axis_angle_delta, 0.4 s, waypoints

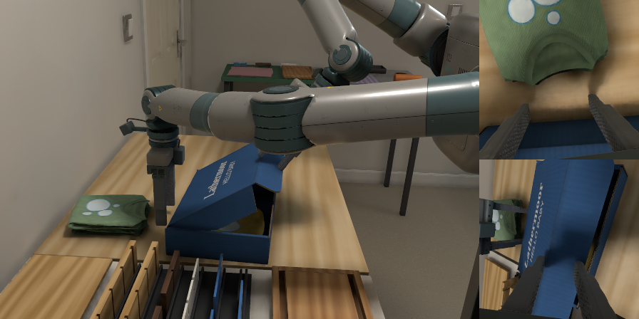R 506 38 186, 56 2 -83, -83 -3 -56, 44. L 749 29 38, 0 0 -100, 0 -100 0, 87. Base. Camera 539 981 557, 4 -93 -37, -100 -5 3

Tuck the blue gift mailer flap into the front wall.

right position: 1.2 0.3 -0.1; rotation: -0.01 -0.40 -0.92 0.8
left position: 0.0 0.0 0.0
base: 0.0 0.0 0.0
